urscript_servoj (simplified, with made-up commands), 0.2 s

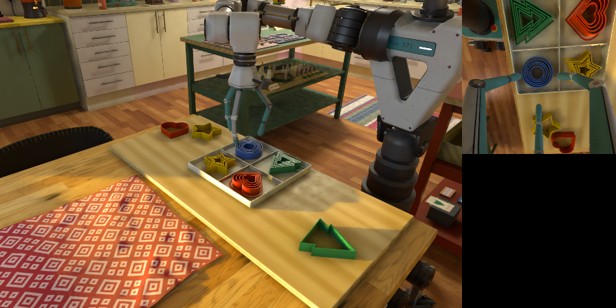R joints 118 75 -106 126 -86 88 -103, 402 -276 73, 0 0 -100, 89 -46 0, 89, tips 0 -51 199, 44 25 199, -44 25 199. Torso joints 216. Base. Camera 946 400 503, -52 -70 -50, -81 59 1
servoj([2.0660, 1.3162, -1.8531, 2.1998, -1.4975, 1.5437, -1.7952])
rq_move(125)
set_thumb([0.000, -0.051, 0.199])
set_index([0.044, 0.025, 0.199])
set_middle([-0.044, 0.025, 0.199])
set_torso([0.216])
set_base([0.000, 0.000, 0.0000])

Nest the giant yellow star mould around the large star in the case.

servoj([2.0689, 1.4406, -1.8393, 2.1161, -1.5148, 1.5896, -1.8566])
rq_move(124)
set_index([0.045, 0.026, 0.199])
set_middle([-0.045, 0.025, 0.199])
set_base([0.000, 0.000, 0.0002])
